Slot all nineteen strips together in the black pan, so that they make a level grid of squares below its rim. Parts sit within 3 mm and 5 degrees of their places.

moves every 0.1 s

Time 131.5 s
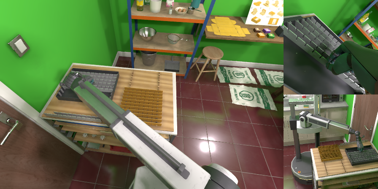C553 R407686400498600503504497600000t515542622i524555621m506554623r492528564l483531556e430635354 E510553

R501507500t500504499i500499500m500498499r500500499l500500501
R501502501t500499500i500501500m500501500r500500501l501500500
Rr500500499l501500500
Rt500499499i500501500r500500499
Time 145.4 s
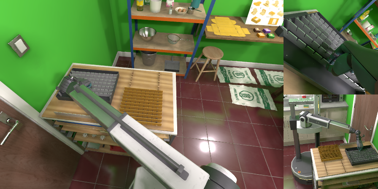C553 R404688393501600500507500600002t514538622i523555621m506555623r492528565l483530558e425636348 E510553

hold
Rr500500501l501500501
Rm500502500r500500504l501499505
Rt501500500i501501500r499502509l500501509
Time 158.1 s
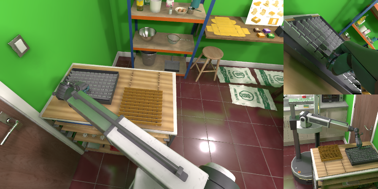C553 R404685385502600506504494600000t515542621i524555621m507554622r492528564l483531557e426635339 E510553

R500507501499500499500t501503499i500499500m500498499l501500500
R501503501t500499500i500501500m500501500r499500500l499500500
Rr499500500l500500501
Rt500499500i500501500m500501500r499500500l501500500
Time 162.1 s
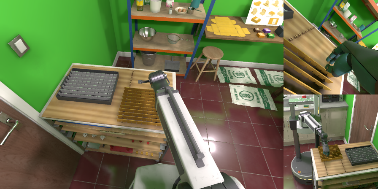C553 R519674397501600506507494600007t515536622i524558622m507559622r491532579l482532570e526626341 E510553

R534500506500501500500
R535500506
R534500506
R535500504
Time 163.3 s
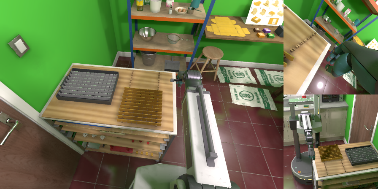C554 R563669400501600506509494599007t515536622i524558622m507559622r491532579l482532570e561620344 E510553

R535500494500501500500
R535501493
R535501493
R534500492
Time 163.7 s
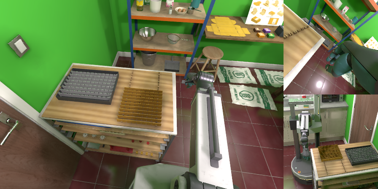C554 R578669397501600506510494599007t515536622i524558622m507559622r491532579l482532570e572620342 E510553

R532500491
R532500490
R532500490500501500500
R531500489
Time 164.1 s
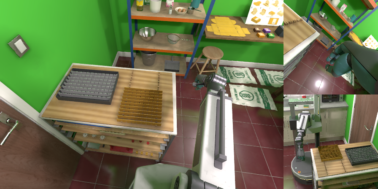C554 R591669393501600507510493599007t515536622i524558622m507559622r491532579l482532570e583620338 E510553

R529501488
R529501487
R530500486
R537500481
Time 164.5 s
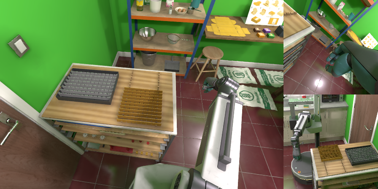C554 R603669387501600507510493599007t515536622i524558622m507559622r491532579l482532570e592620334 E510553

R544500475500501500500
R546501471
R543501471
R538500472
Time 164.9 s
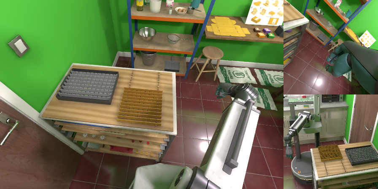C554 R621669376501600507511493599007t515536622i524558622m507559622r491532579l482532570e606621324 E510553

R533500475500501500500
R528500483
R522501493
R513500499
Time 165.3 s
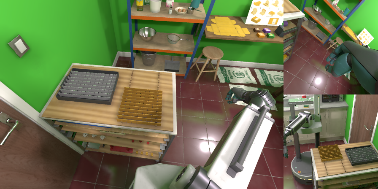C553 R633669368500600508512492599007t515536622i524558622m507559622r491532579l482532570e616621319 E510553

hold
hold
hold
hold
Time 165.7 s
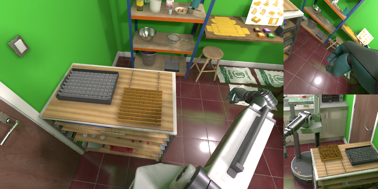C554 R635669368501600507512493599007t515536622i524558622m507559622r491532579l482532570e617620319 E510553

R500501501
R499501501
R499501501
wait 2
E501500
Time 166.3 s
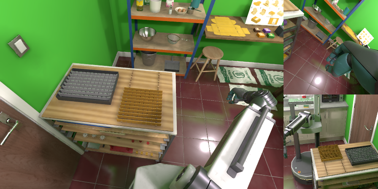C554 R634669368501600507512493599007t515536622i524558622m507559622r491532579l482532570e616621319 E510553

E513501
E534502
E563504
E593506
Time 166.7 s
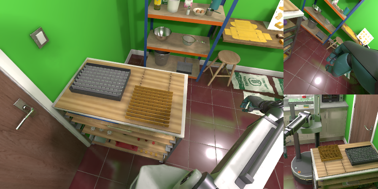C553 R648675352502600507523493597007t515536622i524558622m507559622r491532579l482532570e625626305 E519554

E621508
E644509
E661510
E671511
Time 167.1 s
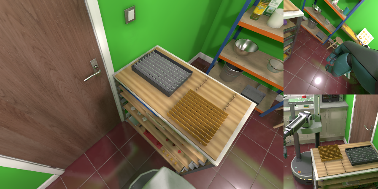C556 R688671255505600505570493571007t515536622i524558622m507559622r491532579l482532570e644622227 E554556

E673511
E668511
E655510
E636509
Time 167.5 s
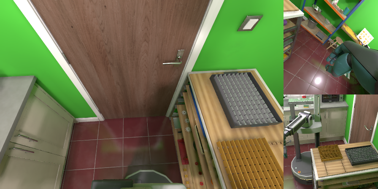C559 R660666129507600501599493507007t515536622i524558622m507559622r491532579l482532570e608618137 E594559

E612507
E582505
E550503
hold
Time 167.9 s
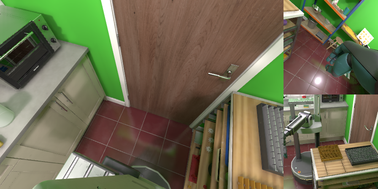C561 R604668074507600498594493468007t515536622i524558622m507559622r491532579l482532570e560619102 E614560

hold
hold
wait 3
E499500
E490500
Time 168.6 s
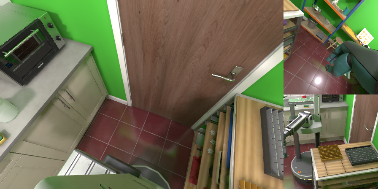C561 R599668071507600498593493465007t515536622i524558622m507559622r491532579l482532570e556619100 E614560

E472498
E446496
E418493
E391491
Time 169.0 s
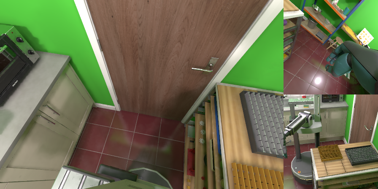C560 R624670091507600499598493481007t515536622i524558622m507559622r491532579l482532570e577621112 E601559

E368490
E348488
E334487
E324486
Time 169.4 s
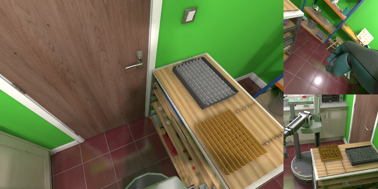C557 R682670191507600503591493540007t515536622i524558622m507559622r491532579l482532570e630622181 E565556

E321486
E323486
E330487
E344488
